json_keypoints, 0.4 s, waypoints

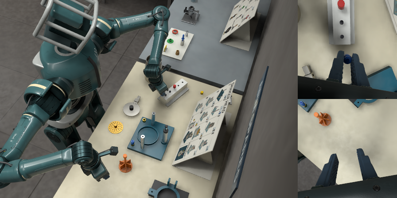R 361 -357 1168, 15 22 -96, 82 -57 0, 36. L 384 225 987, 19 26 -95, 81 -59 0, 14. Base. Camera 680 -784 2294, -21 57 -79, 92 38 3
{"right": {"points": [343.3, -383.0, 1283.8, 338.3, -340.8, 1168.1, 384.3, -372.9, 1168.1]}, "left": {"points": [361.4, 193.1, 1100.7, 398.0, 214.7, 987.1, 370.1, 235.0, 987.3]}, "base": [0.0, 0.0, 0.000]}

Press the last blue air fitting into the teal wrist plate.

{"right": {"points": [343.3, -383.1, 1283.9, 338.5, -340.9, 1168.2, 384.5, -373.0, 1168.2]}, "left": {"points": [306.5, 75.9, 1073.7, 345.6, 88.7, 960.5, 334.9, 106.1, 960.6]}}
